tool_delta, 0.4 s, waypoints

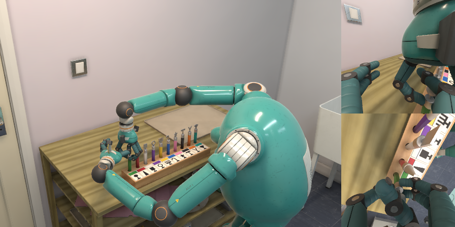R -158 870 1287, 6 100 -4, 91 -8 -41, 6, tips 0 -13 130, 12 10 131, -12 10 129. L -209 818 1323, 15 4 99, 99 4 -15, 79, tips 0 49 145, 12 -48 147, -12 -48 147. Base. Camera 977, 1 45 89, 100 -3 0

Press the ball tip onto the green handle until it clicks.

R498498500500500500494t500503499i500496498m500496498 L508500500500500504501t500500500i500500500m500500500
